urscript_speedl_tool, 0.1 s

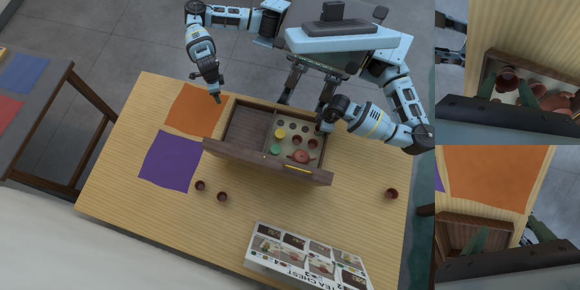R -123 1086 673, 9 100 1, -10 0 100, 87. L 329 1164 502, -9 100 1, -23 -1 -97, 47. Base. Camera 1222, -11 93 35, 99 11 0

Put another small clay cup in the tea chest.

speedl(in_tool([0.000, 0.000, 0.000, 0.00, 0.00, 0.00]), a=5) # right
rq_move(54) # right
speedl(in_tool([-0.001, -0.004, 0.015, 0.00, 0.00, 0.00]), a=5) # left
rq_move(153) # left
set_base([0.000, 0.000, 0.00])
